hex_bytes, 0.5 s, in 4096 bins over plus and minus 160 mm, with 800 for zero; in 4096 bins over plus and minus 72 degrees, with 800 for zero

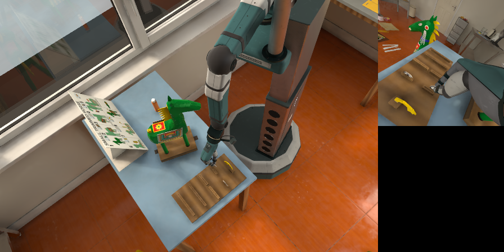R -75 1310 483, 15 97 -18, -77 0 -64, 0, tips 15 39 124, 17 50 125, 7 44 64. Base. Camera 2108, -13 88 47, 99 14 0

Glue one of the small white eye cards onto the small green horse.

40B56E6E783761D651FF480080080080080080080080D7EC800800800
